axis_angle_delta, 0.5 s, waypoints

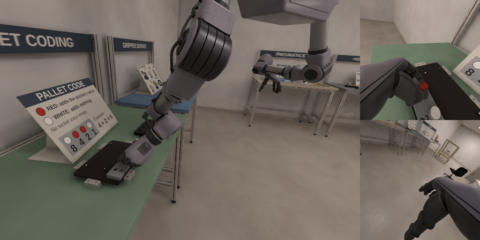R 330 -510 1059, 12 -3 -99, -31 -95 -1, 96, tips 15 -12 123, 26 105 124, 5 106 125, -16 106 122, -40 102 103. L 134 521 903, 60 37 -71, 64 -76 15, 8, tips 19 -30 123, 22 -60 126, 5 -45 63, -12 -43 55, -28 -41 50. Base. Camera -431 597 1301, 81 -44 -39, -46 -89 6

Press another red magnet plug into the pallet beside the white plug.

right position: 0.0 -0.1 0.1; rotation: -0.34 -0.94 0.03 0.1
left position: 0.1 -0.3 -0.7; rotation: 0.36 0.93 0.03 0.2; gripper: 0.0; thumb: 0.0 -2.6 -0.9; index: -0.2 2.8 -1.4; middle: 0.0 0.0 0.0; ring: 0.0 0.1 0.0; little: 0.0 0.1 0.1
base: 0.0 0.0 0.0
